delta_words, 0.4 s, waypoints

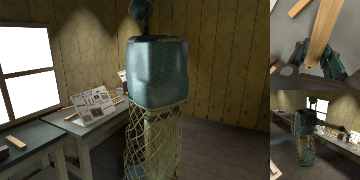R 33 664 2343, -3 99 13, 99 5 -14, 40. Base. Camera 738, -1 29 96, 100 4 0

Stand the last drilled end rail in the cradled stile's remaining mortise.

R right 1 up 66 near 99 tipaway 21 ccw 11 tipleft 6 close 10 B500500500
